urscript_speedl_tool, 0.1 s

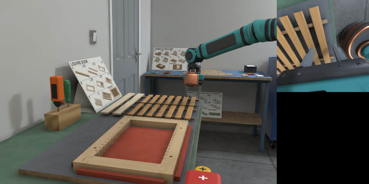R 306 319 1472, -1 100 -1, 96 1 -27, 57. Camera 387, 0 20 98, 100 0 0

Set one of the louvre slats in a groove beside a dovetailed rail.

speedl(in_tool([0.000, 0.000, 0.000, 0.00, 0.00, 0.00]), a=5)
rq_move(122)
